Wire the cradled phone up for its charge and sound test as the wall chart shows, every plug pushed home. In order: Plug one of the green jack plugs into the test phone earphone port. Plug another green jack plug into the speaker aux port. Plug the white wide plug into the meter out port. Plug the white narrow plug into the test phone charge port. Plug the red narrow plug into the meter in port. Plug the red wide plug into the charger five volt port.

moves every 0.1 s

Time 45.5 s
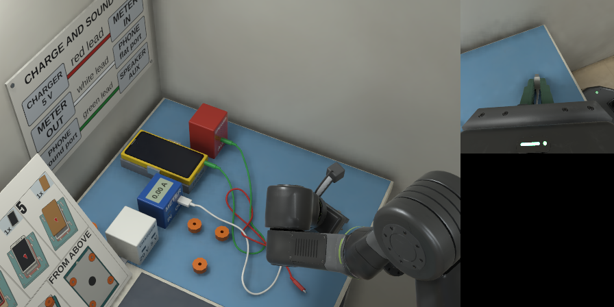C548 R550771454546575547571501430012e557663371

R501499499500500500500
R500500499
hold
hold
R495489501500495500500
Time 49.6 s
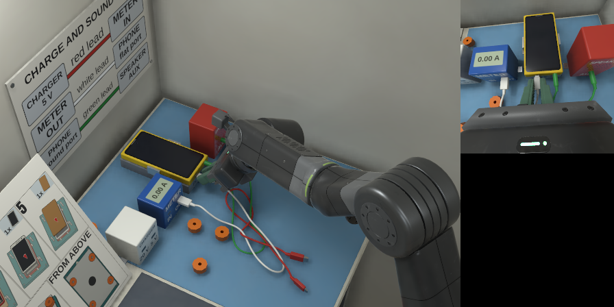C548 R485764473442576528545502589012e553671384

hold
hold
hold
R495498502
R494498502
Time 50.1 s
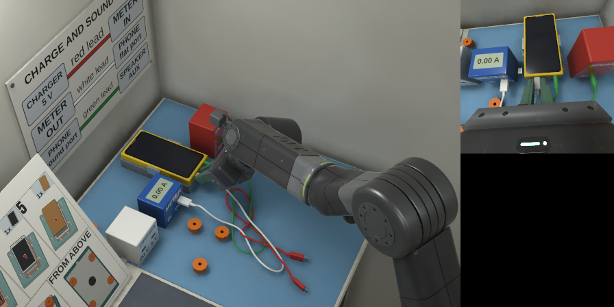C548 R484764474442577527545502590011e553672384

R493498502
hold
hold
R498498500
R502498498
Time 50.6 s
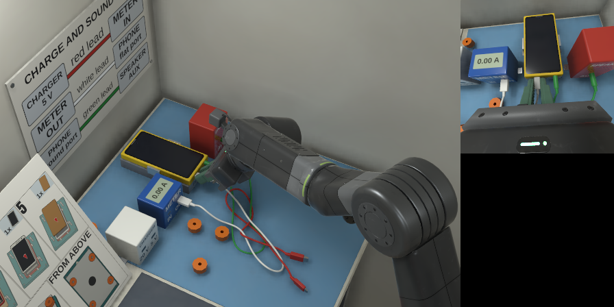C548 R484764474442576528545501589011e553671384

hold
R502498498
hold
hold
R502498498500500500510
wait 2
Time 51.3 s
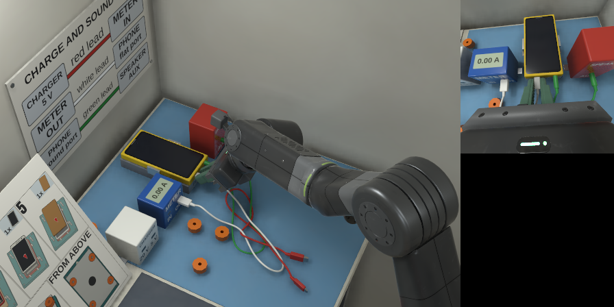C548 R484764474441575529545501589011e553671384

hold
R502498498
hold
hold
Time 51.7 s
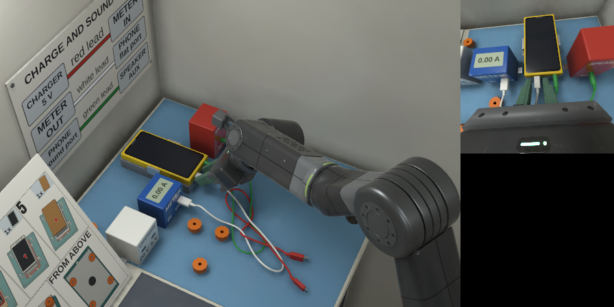C548 R485764473441576528545501589021e554671384

hold
hold
R507487493500497500500
R514478487500493500500
R517481484500487501500
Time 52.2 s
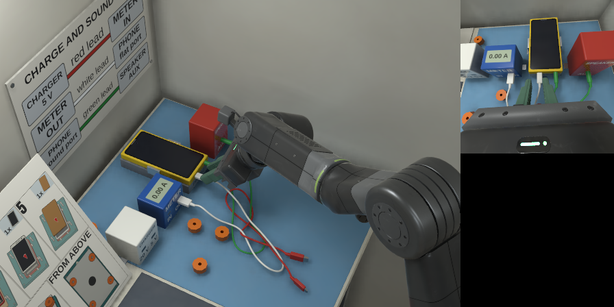C548 R488758470439575524538501592021e557668381

R515492482500480500500
R515497479500474500500
R517497474500469500500
R520498472500467500500
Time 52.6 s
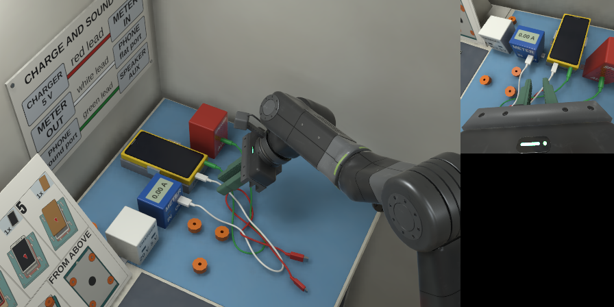C548 R495757460434575498499501600021e562667383

R520498471500467500500
R520499471500466500500
R521500471500466500500
R521500472500466500500
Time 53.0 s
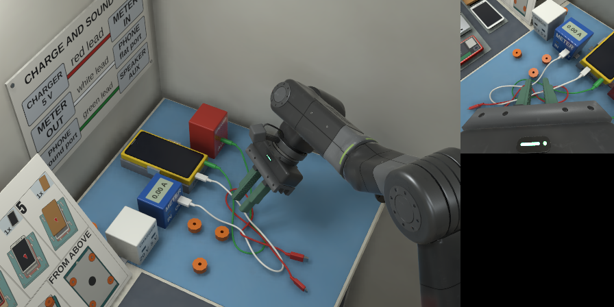C548 R504756448443575468451500587021e563669387

R521499471500466500500
R521500471500466500500
R521501472500466500500
R521501472500466499500
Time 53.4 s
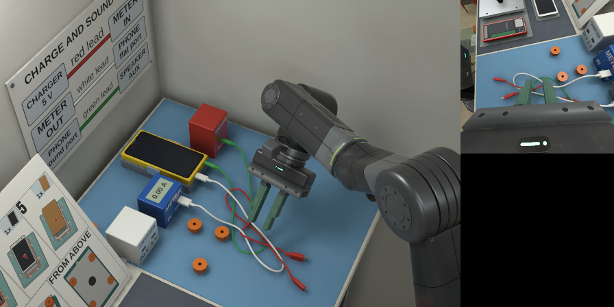C548 R513756437465575445415499553021e561671389

R521502472500466499500
R521503472500466500500
R522503473500466500500
R522504473500467499500
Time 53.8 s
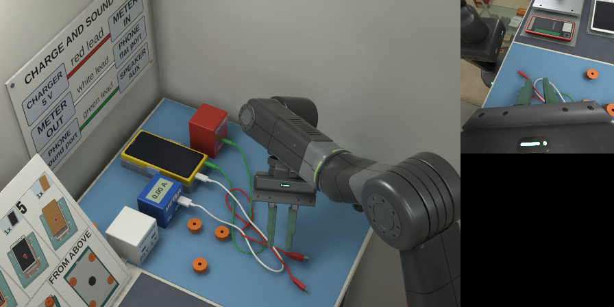C548 R522758425496576435400499505021e556671386

R521507475500468499500
R517509479500471499500
R513510484500476500500
R511510487500480500500
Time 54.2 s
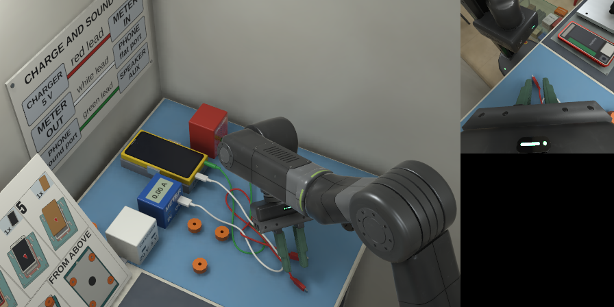C548 R528762417522576438406499466021e552670382

R510509489500483500500
R506505493500490500500
hold
hold
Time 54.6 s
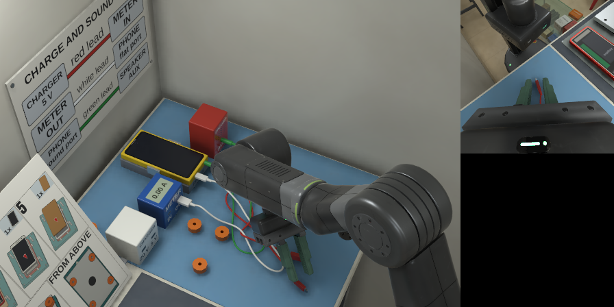C548 R530764415529575441411499455021e550670380

R500507498501500499500
R499514497501501499500
R499516497
R500513499
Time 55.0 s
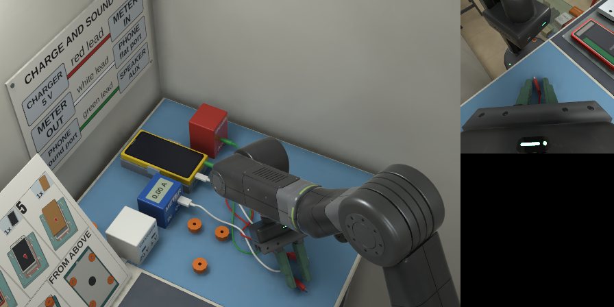C548 R530770415530576441411500455021e548672381

R501507499
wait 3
R501499499500500500479
hold
hold
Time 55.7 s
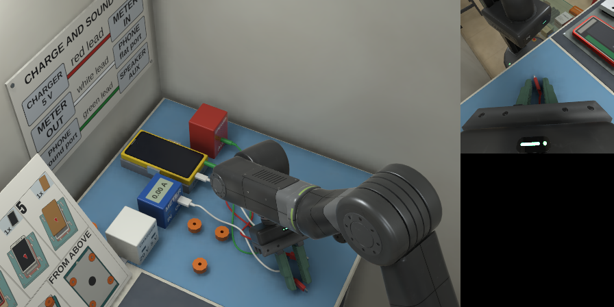C548 R530771415530575441411500455021e548672382

hold
hold
hold
hold
hold
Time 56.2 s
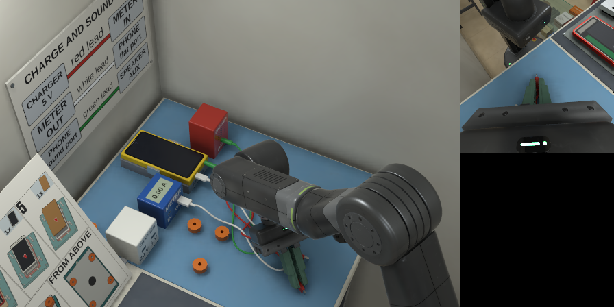C548 R530771415530575441411500455006e548672382

R496494497500506500500
R491490494500512500500
R488491493500515501500
R487495493500516501500
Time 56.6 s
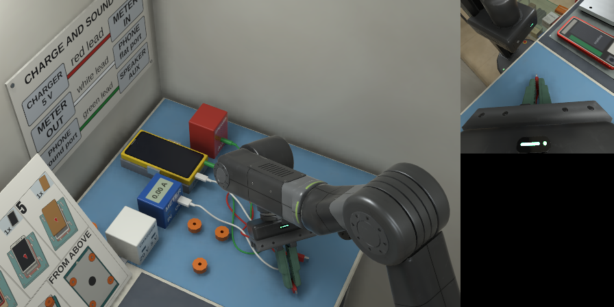C548 R526768413519576437404500472006e550671381

R486498493500517500500
R486501493500517500500
R487505493500516500500
R489508494500513500500
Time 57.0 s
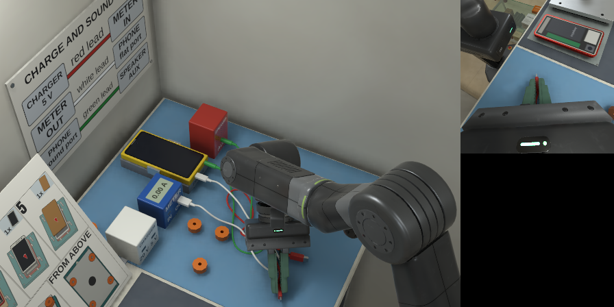C548 R520769410503575434400500496006e552670381

R494506496500508501500
hold
hold
hold
R500499499501500500510
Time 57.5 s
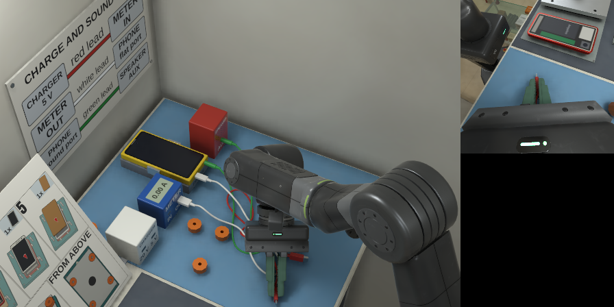C548 R519771410499575434400500500006e552670381

R500499499501500500508
hold
hold
hold
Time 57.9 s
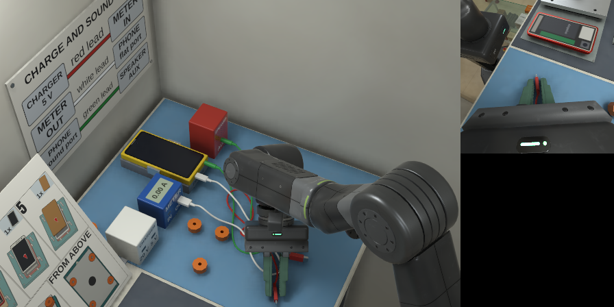C548 R519771410500576435400500500014e552670381

hold
hold
hold
R501498499
R501492499
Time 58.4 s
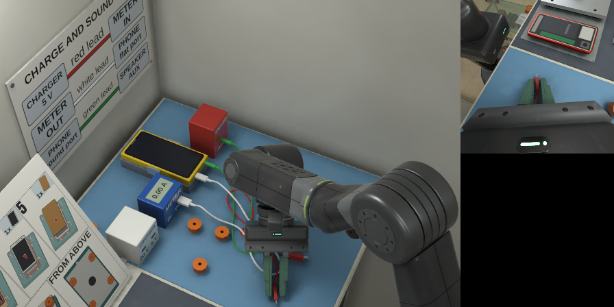C548 R519771410500576435400500500014e552670381

R502485499
R506483499500500507500
R509486499500500516500
R512491499500500520500
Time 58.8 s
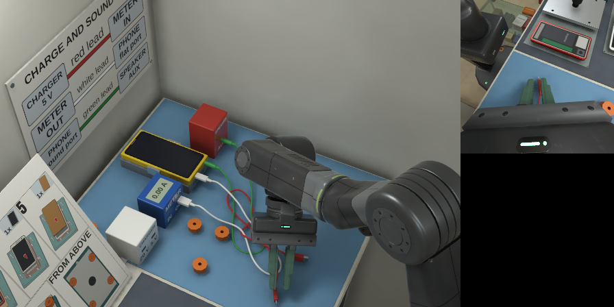C548 R521765410491575435401488500014e557666378

R511495499500500518500
R506498499500500511500
R502499499
hold
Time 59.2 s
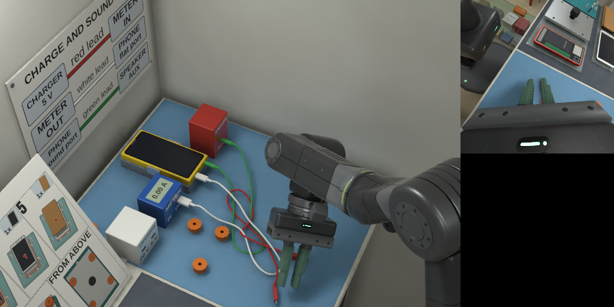C548 R524763410478573435404471500014e562664378

hold
R500507499500497501500
R499513498499495501500
R499514498499496500500
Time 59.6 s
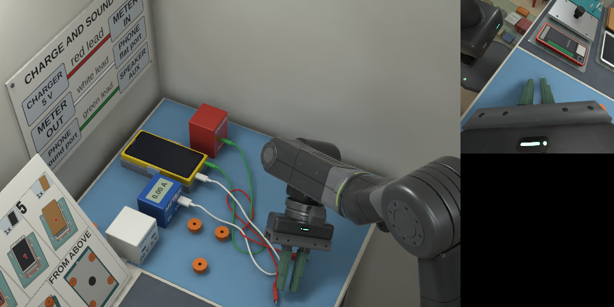C548 R523767410480572433405471496014e561666380

R500510499
R497505499
R493500498
R490500498
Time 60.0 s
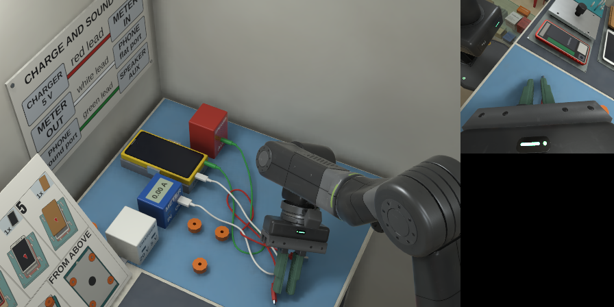C548 R521769410481572433405470496014e559667381

R490502498
R492502498
R492501498
R492499498
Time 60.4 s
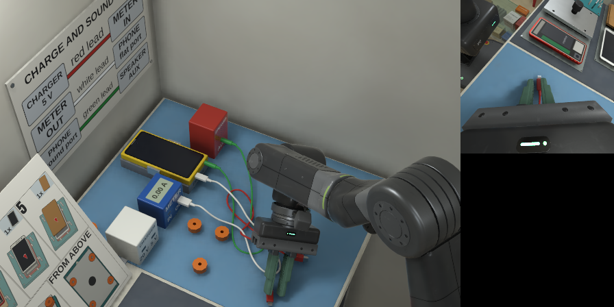C548 R517770410481572433404471496014e557668382

R492499498501500499500
R495500499501500492500
R497502499501500485500
R499502499501500481500
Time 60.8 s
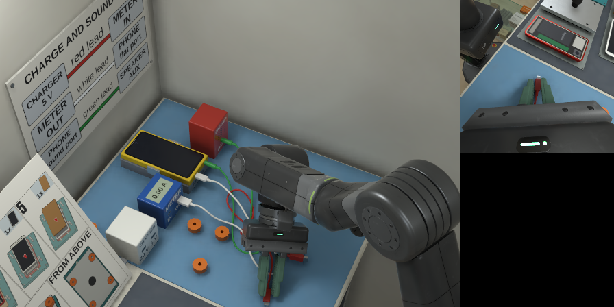C548 R515770409492575434401486495014e553670381

R499502499501500482500
R500501499501500489500
R500500499501500496500
hold
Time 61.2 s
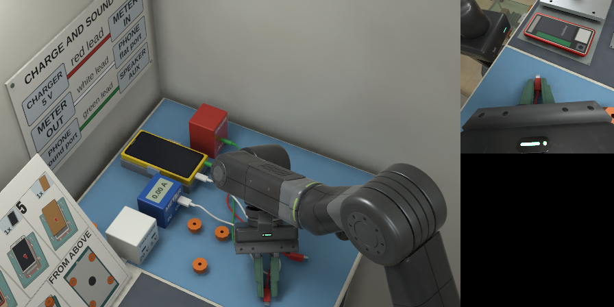C548 R515771410503576435400500495014e549671381

hold
hold
R501499498500500500493
R501499498500500500493
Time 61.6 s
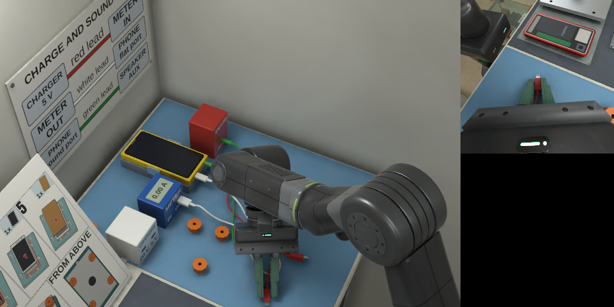C548 R515771409503576435400500495014e549671381

R501499499500500500486
hold
hold
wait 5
R499489499500505500500
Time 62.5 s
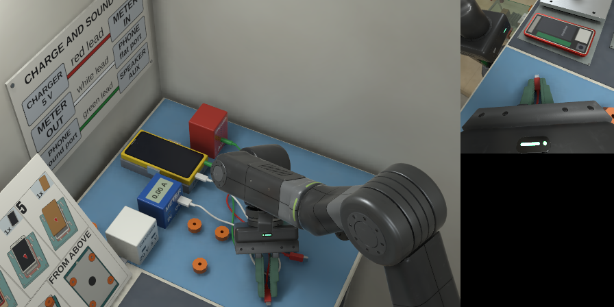C548 R515771410503575434400500495011e549671381

R498479500500511500500
R496476504501517500500
R491480508501522500500
R486481512500527500500
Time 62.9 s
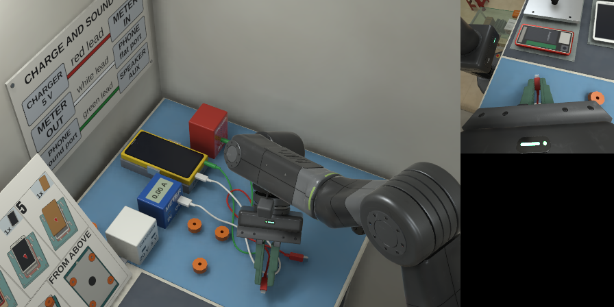C548 R513762412488576436402500519011e555667378

R483482515500530500500
R481485519501532500500
R479490521501532500500
R478493522501532500500
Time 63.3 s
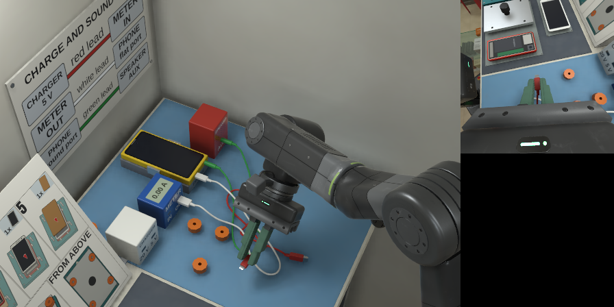C548 R504756420461576449421501562011e561664376

R478494522501532499500
R478495522501532499500
R478497522501532499500
R478498523501533499500
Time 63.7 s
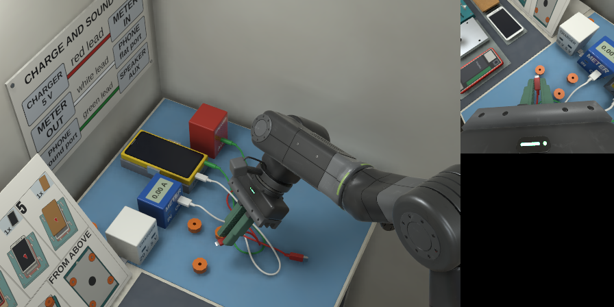C548 R494755430443578473459502591011e563662372

R478499522501533499500
R479502522501532499500
R479506521501531499500
R482510517501529499500
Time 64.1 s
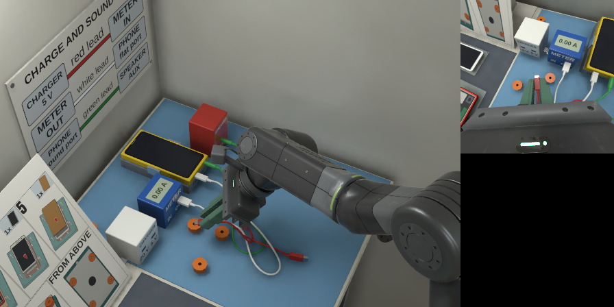C548 R485756441438579502506502600011e561661369

R486513513501526499500
R489513509501522499500
R490513507500518499500
R487510507500513500500
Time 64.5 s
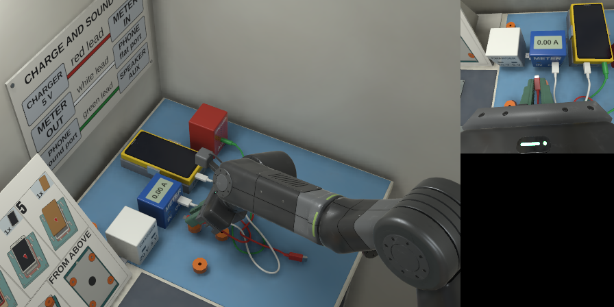C548 R479761446444579523539502592011e555662367

R485507507501508500500
R490503504501504500500
R497500501
hold
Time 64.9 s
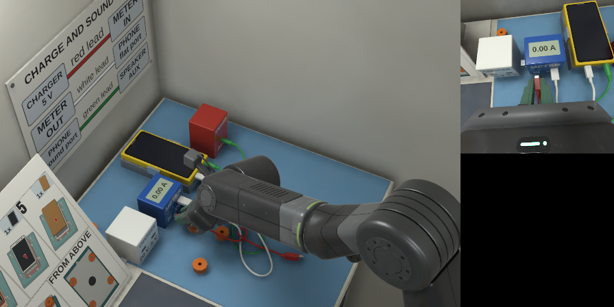C548 R475763448446579528546501589011e551664368

hold
R498498500
R497498500499501500500
R496499501
